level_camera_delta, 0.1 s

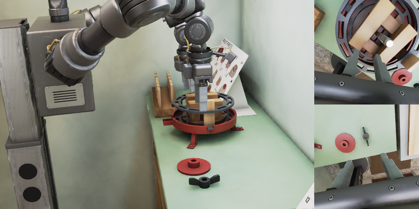R 101 404 1120, 0 100 0, 9 0 -100, 60. L 97 488 1529, 7 100 4, 52 0 -86, 32. Base. Camera 676, -2 34 94, 100 6 0

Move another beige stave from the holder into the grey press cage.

R500501499500500500500 L467510558505461496500 B500500500
